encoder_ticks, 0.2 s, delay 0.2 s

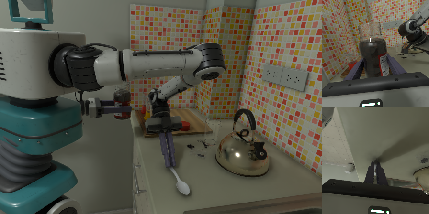R joints 102 54 -134 118 -88 98 15, 250 -393 21, -46 -48 -74, 72 -69 0, 9. L joints 6 24 -59 126 142 31 51, 407 -84 128, 75 -66 -2, -66 -75 -2, 76. Torso joints 387. Base. Camera -332 -654 437, 84 45 -32, 48 -87 5
3213,2666,528,3391,1044,3158,2217,9,2119,2324,1371,3482,3666,2396,2632,76,387,0,0,2048

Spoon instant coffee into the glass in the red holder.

3276,2686,576,3363,1107,3199,2234,0,2208,2302,1326,3532,3741,2653,2472,66,387,0,0,2048
